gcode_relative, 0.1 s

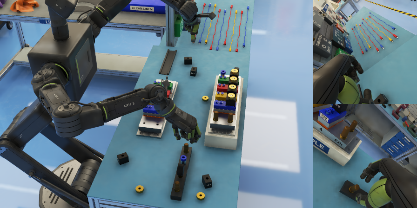R 564 -266 91, -1 1 -100, 100 0 -1, 34, tips 15 23 125, 24 71 125, 6 71 126, -10 40 66, -21 39 60. L 509 387 131, 0 3 -100, -3 -100 -3, 24, tips 17 -20 106, 16 -74 107, 7 -44 74, -10 -40 66, -21 -39 60. Base. Camera 722 -1368 1122, -18 77 -62, 98 21 -3

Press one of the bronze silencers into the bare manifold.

T1 G91 G1 X0.0 Y0.0 Z0.0 A0.0 B0.0 C0.0 S33.8
